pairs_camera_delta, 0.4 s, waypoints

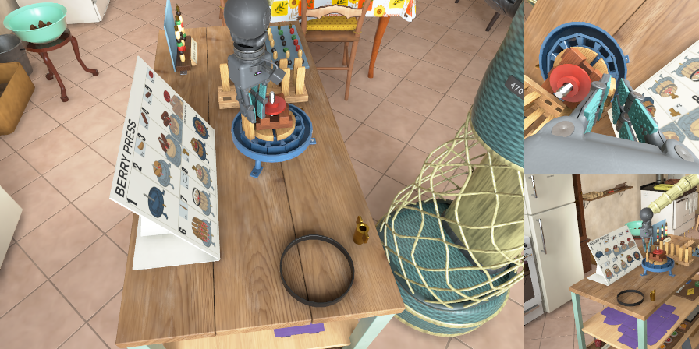R -23 -154 839, 2 63 78, -81 47 -36, 15. Base. Camera 726, -1 -64 -77

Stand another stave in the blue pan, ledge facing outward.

position x=+13 y=-66 z=-8 rotation rx=+0.3 ry=+13.6 rz=+16.6 | base forward=+0 left=+0 turn_left=+0.0
